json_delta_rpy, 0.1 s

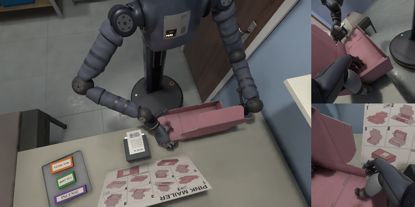R 513 -135 866, 10 64 -76, 99 -15 0, 60, tips 15 9 124, 21 84 125, 4 85 125, -13 85 121, -28 87 109. L 509 155 838, 2 3 -100, 18 98 3, 67, tips 15 -5 125, 22 -87 125, 4 -87 125, -13 -83 122, -28 -85 109. Base. Camera 634 -320 1739, -35 17 -92, 36 93 4

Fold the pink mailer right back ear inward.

{"right": {"position": {"x": -7.2, "y": 3.3, "z": -0.3}}}
